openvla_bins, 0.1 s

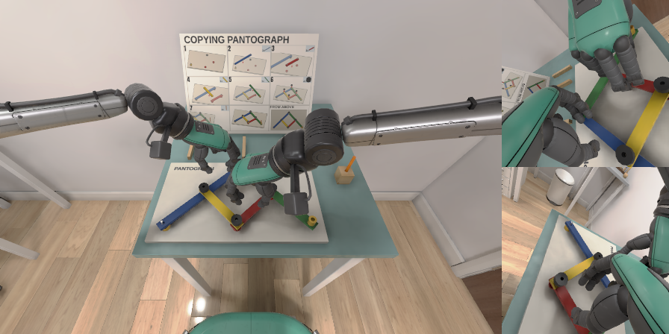R -1 73 443, 1 64 76, -96 -21 19, 33, tips 15 23 124, 23 71 125, 7 71 125, -10 40 66, -22 39 59. L -80 0 505, -1 63 77, -96 21 -18, 34, tips 16 -23 124, 24 -72 125, 6 -72 125, -10 -41 66, -22 -39 59. Base. Head 0 40. Camera 473, 0 -64 -77

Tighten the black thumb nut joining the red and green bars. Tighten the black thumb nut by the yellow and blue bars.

130 126 129 128 111 107 88 128 128 128 128 128 128 128 128 128 128 128 128 128 128 128 125 131 126 128 111 107 91 128 128 128 128 128 128 128 128 128 128 128 128 128 128 128 128 128 128 128 128
